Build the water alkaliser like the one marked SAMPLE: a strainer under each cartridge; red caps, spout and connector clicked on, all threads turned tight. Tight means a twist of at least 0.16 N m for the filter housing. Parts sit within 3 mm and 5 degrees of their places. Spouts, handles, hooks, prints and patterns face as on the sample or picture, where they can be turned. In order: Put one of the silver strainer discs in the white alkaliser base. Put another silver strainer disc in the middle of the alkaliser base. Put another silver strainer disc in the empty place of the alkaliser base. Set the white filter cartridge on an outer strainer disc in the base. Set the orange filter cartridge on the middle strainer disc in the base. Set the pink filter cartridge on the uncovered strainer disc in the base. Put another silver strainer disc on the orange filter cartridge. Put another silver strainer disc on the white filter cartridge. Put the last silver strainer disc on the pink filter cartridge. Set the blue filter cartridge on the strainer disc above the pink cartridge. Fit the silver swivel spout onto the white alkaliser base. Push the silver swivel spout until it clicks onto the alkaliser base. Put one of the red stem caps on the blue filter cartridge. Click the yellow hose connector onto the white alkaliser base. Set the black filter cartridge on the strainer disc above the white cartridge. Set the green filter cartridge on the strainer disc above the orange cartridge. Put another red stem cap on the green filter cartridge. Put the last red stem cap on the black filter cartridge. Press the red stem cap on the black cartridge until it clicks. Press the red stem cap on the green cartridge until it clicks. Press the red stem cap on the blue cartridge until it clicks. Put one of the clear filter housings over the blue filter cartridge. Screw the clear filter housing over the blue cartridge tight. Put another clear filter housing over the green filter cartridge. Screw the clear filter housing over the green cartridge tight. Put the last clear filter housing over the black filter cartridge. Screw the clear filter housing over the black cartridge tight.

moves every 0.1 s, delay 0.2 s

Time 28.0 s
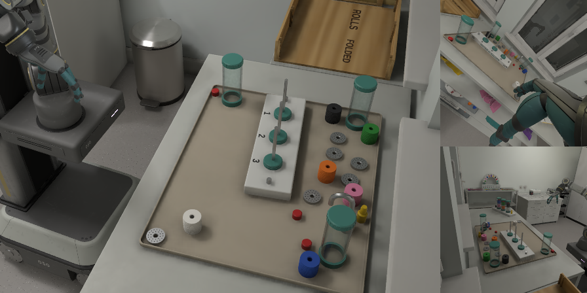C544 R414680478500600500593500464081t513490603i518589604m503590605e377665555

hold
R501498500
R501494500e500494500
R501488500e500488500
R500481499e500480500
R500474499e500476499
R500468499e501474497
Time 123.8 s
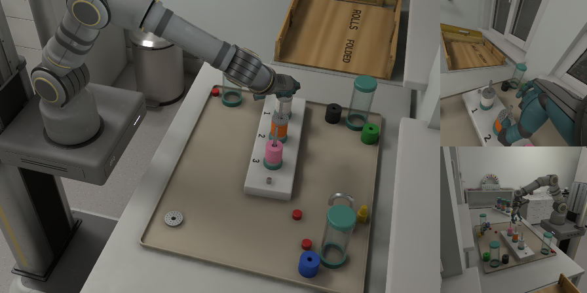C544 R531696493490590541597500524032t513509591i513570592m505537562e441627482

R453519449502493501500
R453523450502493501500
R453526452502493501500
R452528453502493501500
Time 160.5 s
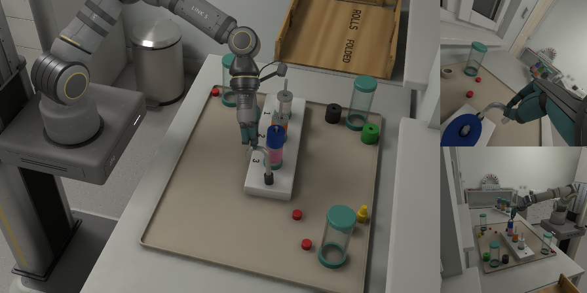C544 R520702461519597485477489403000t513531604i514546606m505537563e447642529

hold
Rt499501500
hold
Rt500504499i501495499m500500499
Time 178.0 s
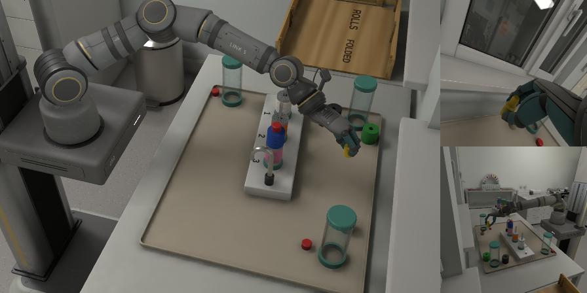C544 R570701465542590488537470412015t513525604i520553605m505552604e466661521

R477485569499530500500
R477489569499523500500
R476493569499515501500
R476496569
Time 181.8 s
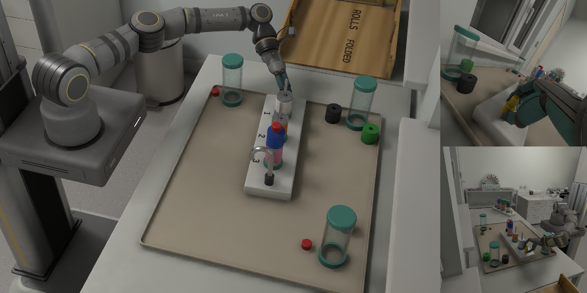C544 R545723534534589470499469405015t513525604i520553605m505552604e454684544

R500510499t504536481i497481492m499484492
R500514499t505540476i496478490m499481490
R500516499t505541476i496477490m499480490
R501518498t505540476
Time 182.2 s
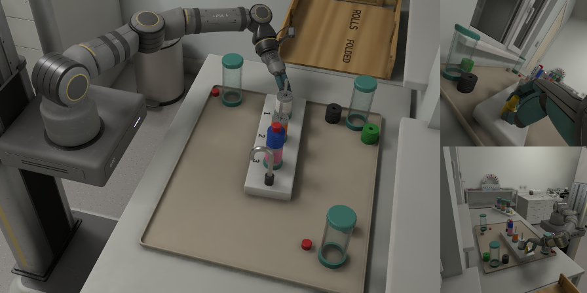C544 R545724534534589470499469405014t514526604i520553605m506552604e454685544

R501519497i492481491m500480489
hold
hold
R502507496
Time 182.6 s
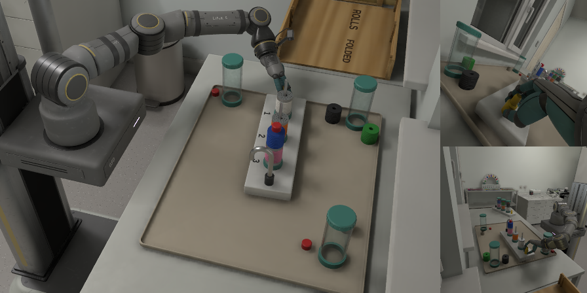C544 R544727534535589470499469405011t514529603i526551605m505553605e454686543

R502501496i490484493
R502497496
R501494496t503528485i492487494m500483492
R499494496t502510496i501492497m501492497
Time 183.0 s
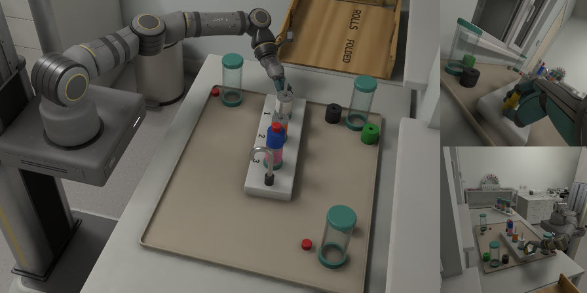C544 R545727535534589471500469405009t514531602i523551605m505555605e454686543

R499495497t502499500i506497498m501499499
R500494497t501499500i505498499m500500499
R500495498500500499500t501500499i502500499m500501499
Rt501500499i502502500m500502500
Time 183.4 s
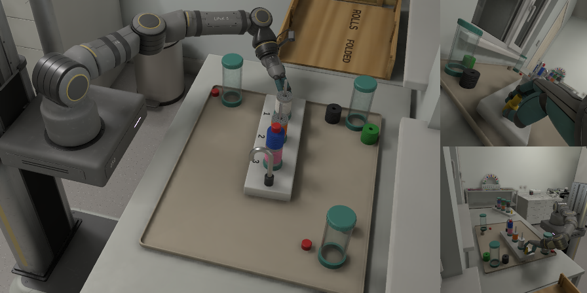C544 R545727534533590471499469405014t514527603i525551605m505556606e454685543

Rt500497500i500508500m500505500
Rt499493501i498509501m500506500
Rt498492501i496508501m500504500
R500499499t499495501m500501500
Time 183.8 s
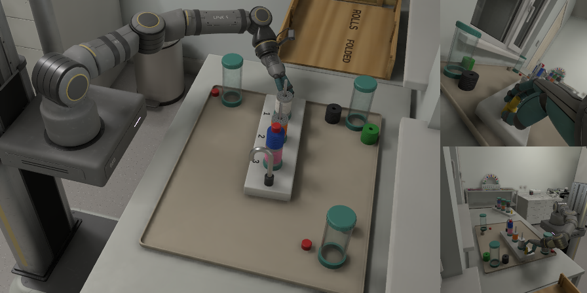C544 R545726534534589471499469405018t515524603i527552604m505558605e454685544

R500493499t499498501i497502500
R500484499i497501500
R500471499
R500460499
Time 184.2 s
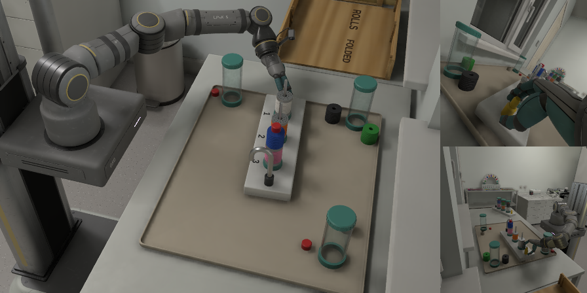C544 R545725534534589471499469405031t513518604i522560605m505561605e453684544

R500450499
R500444499
R500442499e504474493
R500444499e506475490
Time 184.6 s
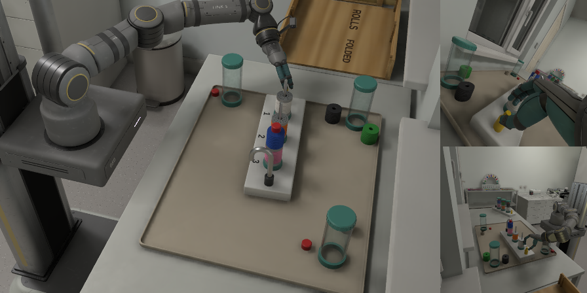C544 R545714534534589471499469405031t513518605i520561605m505561605e453679544

R500451499
R500461499
R500475499
hold
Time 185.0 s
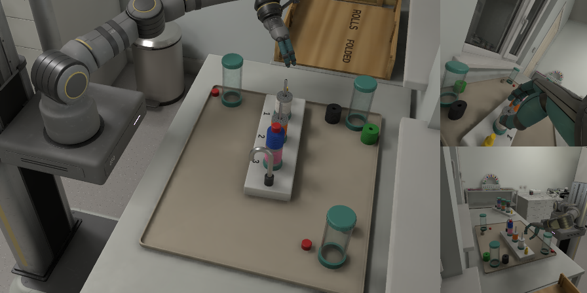C544 R545694534534589471499469405031t513518605i520561605m505561605e456670540

R500496499
hold
hold
B500504500
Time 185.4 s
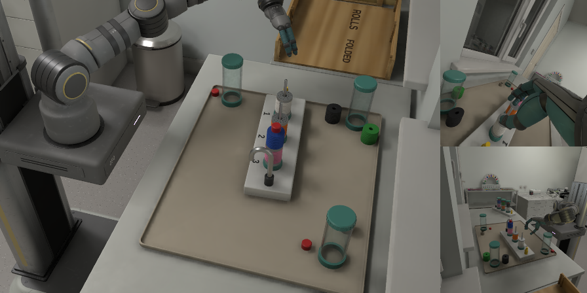C544 R545689534534589471499469405031t513518605i520561605m505561605e457669538

B501516500
B502533500
B503548500
B503555500
B503552500
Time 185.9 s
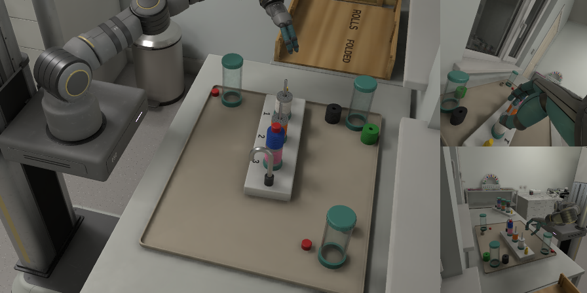C544 R547689538534589471499470405031t513518605i520561605m505561605e459669544

B502541500
B502524500
hold
hold
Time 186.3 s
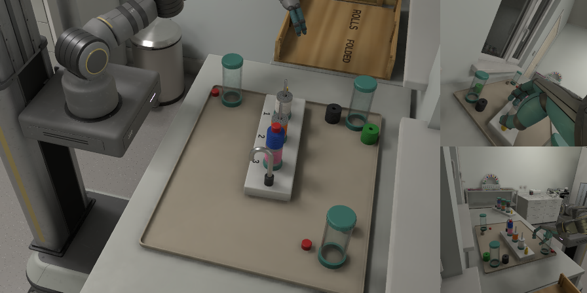C544 R554690560534589471499469405031t513518605i520561605m505561605e466669565

hold
hold
hold
hold
